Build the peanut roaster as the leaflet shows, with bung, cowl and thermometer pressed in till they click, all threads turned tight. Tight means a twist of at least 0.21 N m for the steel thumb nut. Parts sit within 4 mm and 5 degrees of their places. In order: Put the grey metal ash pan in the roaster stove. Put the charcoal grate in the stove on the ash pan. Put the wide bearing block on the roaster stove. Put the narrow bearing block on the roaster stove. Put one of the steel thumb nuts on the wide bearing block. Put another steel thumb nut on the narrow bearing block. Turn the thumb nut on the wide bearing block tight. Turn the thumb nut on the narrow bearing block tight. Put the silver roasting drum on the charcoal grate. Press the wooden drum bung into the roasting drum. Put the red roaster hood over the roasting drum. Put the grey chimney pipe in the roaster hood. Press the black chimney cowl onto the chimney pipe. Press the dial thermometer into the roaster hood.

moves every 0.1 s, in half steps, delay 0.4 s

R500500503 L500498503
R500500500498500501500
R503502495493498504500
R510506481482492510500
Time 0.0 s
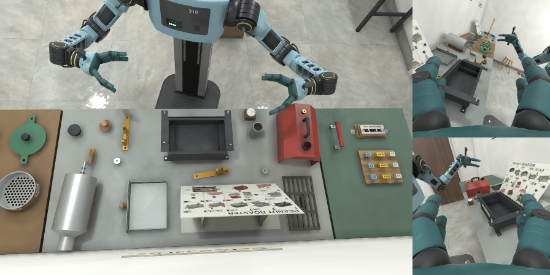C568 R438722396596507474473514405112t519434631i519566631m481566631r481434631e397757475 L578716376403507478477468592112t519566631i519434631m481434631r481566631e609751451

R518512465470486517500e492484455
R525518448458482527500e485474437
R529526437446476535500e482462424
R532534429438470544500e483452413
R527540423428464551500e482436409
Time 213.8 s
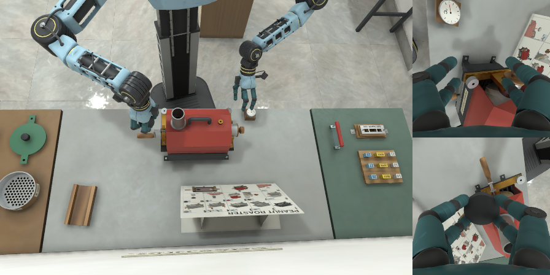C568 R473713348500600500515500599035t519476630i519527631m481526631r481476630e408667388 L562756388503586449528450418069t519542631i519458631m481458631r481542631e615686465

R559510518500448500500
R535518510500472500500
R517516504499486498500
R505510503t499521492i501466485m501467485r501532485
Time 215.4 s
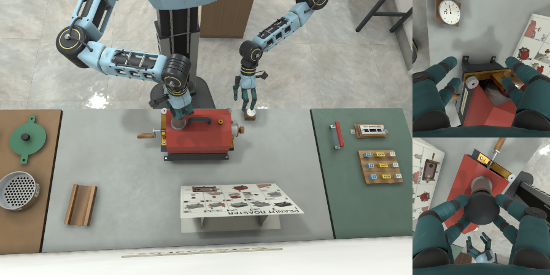C568 R495708355500600500446500584035t519475630i519527631m481526631r481476630e424667381 L562756388503586449528451418069t519542631i519458631m481458631r481542631e615686465

Ri501470488m501469487r501529488
R500500503i501470488m501469487r501529488
R503502503501500502500i501470488m501469487r501529488
R503506503i501470488m501469487r501529488
R501510502i502470488m501469487r501529488
R500512503i502470488m502469487r502529488
R500512503i502470488m502469487r502529488
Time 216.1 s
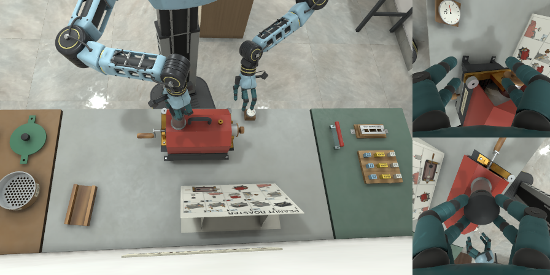C568 R495709355500600500446500584035t519475630i519527631m481526631r481476630e424667381 L562756388503586449528451418069t519542631i519458631m481458631r481542631e615686465

R500512503i502470488m502469487r502529488
R498512501i502470488m502469487r502529488
R498512501i502470488m502469487r502529488
R498512501i502470488m502469487r502529488
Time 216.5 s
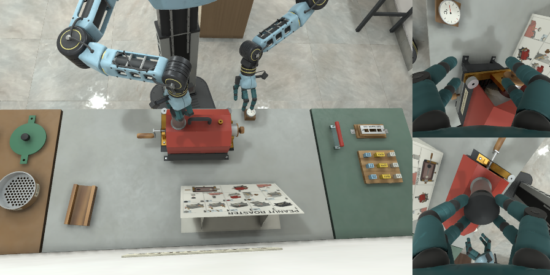C568 R495711355499600501446499584035t519475630i519527631m481526631r481476630e425668381 L562756388503586449528451418069t519542631i519458631m481458631r481542631e615686465

R500516503t499520494i502468487m502467486r502531487
R500520503t499523492i502464484m502464483r502534484
R498522501t499525490i502460480m501460479r502538480
Rt500527489i500459479r500539479
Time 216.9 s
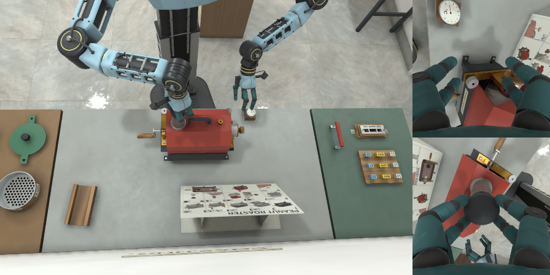C568 R495712355499600501446499584035t519475630i519527631m481526631r481476630e424669381 L562756389503586449528450418069t519542631i519458631m481458631r481542631e615686465

R500516503
R500512503
R498506501502500499500
R498502501
